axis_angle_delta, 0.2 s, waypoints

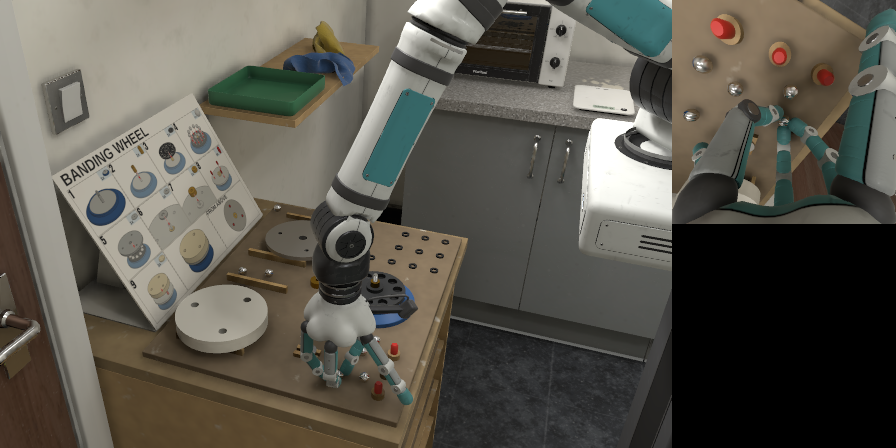R 462 303 876, 0 0 -100, 51 86 0, 12, tips 0 -15 146, 109 -35 133, 8 11 146, -9 11 146, -108 -35 134. Base. Camera 231 990 1562, 28 -81 -51, -94 -34 2

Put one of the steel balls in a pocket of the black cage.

position: 0.0 0.0 0.0; gripper: 0.0; thumb: 0.0 0.4 -0.2; index: -0.4 0.1 0.4; middle: -0.2 -0.3 -0.2; ring: 0.2 -0.3 -0.2; little: 0.2 0.1 0.2
base: 0.0 0.0 0.0
